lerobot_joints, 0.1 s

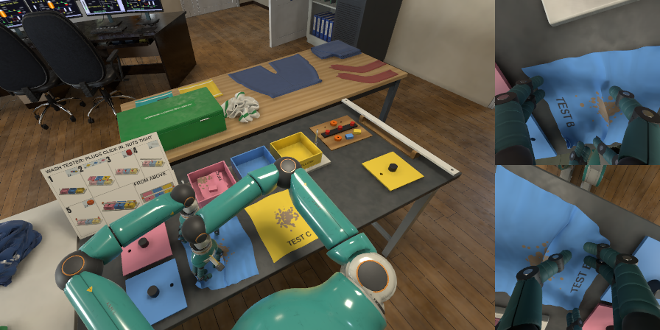R joints 134 29 -82 103 105 -81 -13, 368 101 42, -3 3 -100, -42 91 4, 17, tips 0 -17 145, 12 17 146, -12 17 146. L joints 128 58 -86 103 -77 83 -36, 504 94 38, 0 -1 -100, -30 -95 1, 99, tips 0 58 146, 12 -58 147, -12 -58 147. Torso joints 337. Base. Camera -13 68 850, 66 -24 -71, -42 -90 -9
{"right_j1.pos": 134.3, "right_j2.pos": 29.1, "right_j3.pos": -81.6, "right_j4.pos": 103.2, "right_j5.pos": 105.2, "right_j6.pos": -81.0, "right_j7.pos": -12.7, "right_grip.pos": 14, "right_thumb_x.pos": 0.0, "right_thumb_y.pos": -17.4, "right_thumb_z.pos": 145.1, "right_index_x.pos": 11.5, "right_index_y.pos": 17.1, "right_index_z.pos": 146.4, "right_middle_x.pos": -11.5, "right_middle_y.pos": 16.9, "right_middle_z.pos": 146.3, "left_j1.pos": 127.8, "left_j2.pos": 58.4, "left_j3.pos": -86.1, "left_j4.pos": 103.1, "left_j5.pos": -76.7, "left_j6.pos": 83.3, "left_j7.pos": -36.2, "left_grip.pos": 78, "left_thumb_x.pos": 0.0, "left_thumb_y.pos": 57.7, "left_thumb_z.pos": 145.8, "left_index_x.pos": 11.5, "left_index_y.pos": -58.3, "left_index_z.pos": 146.7, "left_middle_x.pos": -11.5, "left_middle_y.pos": -58.4, "left_middle_z.pos": 146.9, "t1.pos": 337.2, "forward.pos": 0.0, "left.pos": 0.0, "turn_left.pos": 0.0}

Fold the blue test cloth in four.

{"right_j1.pos": 130.5, "right_j2.pos": 30.7, "right_j3.pos": -80.2, "right_j4.pos": 102.8, "right_j5.pos": 104.0, "right_j6.pos": -78.4, "right_j7.pos": -20.7, "right_grip.pos": 15, "right_thumb_x.pos": 0.0, "right_thumb_y.pos": -18.6, "right_thumb_z.pos": 145.8, "right_index_x.pos": 11.5, "right_index_y.pos": 18.0, "right_index_z.pos": 147.1, "right_middle_x.pos": -11.5, "right_middle_y.pos": 17.7, "right_middle_z.pos": 147.0, "left_j1.pos": 127.8, "left_j2.pos": 58.2, "left_j3.pos": -86.1, "left_j4.pos": 103.1, "left_j5.pos": -76.7, "left_j6.pos": 83.2, "left_j7.pos": -35.1, "left_grip.pos": 74, "left_thumb_x.pos": 0.0, "left_thumb_y.pos": 56.6, "left_thumb_z.pos": 145.9, "left_index_x.pos": 11.5, "left_index_y.pos": -53.2, "left_index_z.pos": 146.7, "left_middle_x.pos": -11.5, "left_middle_y.pos": -54.5, "left_middle_z.pos": 146.9, "t1.pos": 337.0, "forward.pos": 0.3, "left.pos": 0.0, "turn_left.pos": 0.0}
